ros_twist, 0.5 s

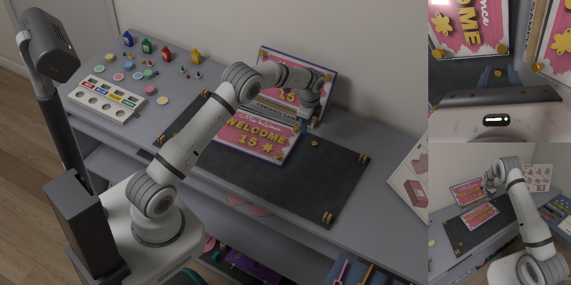R 734 26 82, 0 0 -100, 93 37 0, 36. Base. Camera -318 -828 1487, 40 54 -74, 77 -63 -5

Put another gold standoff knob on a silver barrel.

twist: {linear: {x: 0.012, y: -0.069, z: -0.022}, angular: {x: 0.00, y: 0.00, z: 1.60}}
gripper: {position: 0.036}
cmd_vel: {linear: {x: 0.000, y: 0.000}, angular: {z: 0.000}}
